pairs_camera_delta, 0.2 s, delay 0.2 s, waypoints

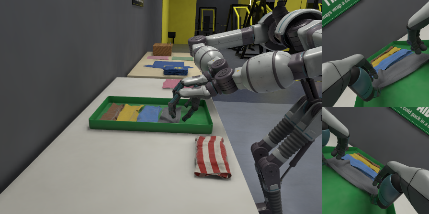R 109 -24 1393, -37 88 30, -93 -36 -9, 29, tips 21 33 153, 30 82 155, 6 82 154. L 83 36 1205, -37 87 33, 92 38 3, 28, tips 22 -34 153, 30 -82 154, 6 -82 155. Base. Camera 465, 2 -95 -32

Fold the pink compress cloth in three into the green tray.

R: position x=+5 y=-29 z=-9 rotation rx=-0.1 ry=+3.0 rz=-6.9 grip=+1 thumb thumb_x=+0 thumb_y=+0 thumb_z=+0 index index_x=+0 index_y=+0 index_z=+0 middle middle_x=+0 middle_y=+0 middle_z=+0 | L: position x=+7 y=-28 z=-8 rotation rx=-1.1 ry=+2.7 rz=-6.9 grip=+1 thumb thumb_x=+0 thumb_y=+1 thumb_z=+0 index index_x=+0 index_y=+0 index_z=+0 middle middle_x=+0 middle_y=+0 middle_z=+0 | base forward=+0 left=-1 turn_left=+0.0
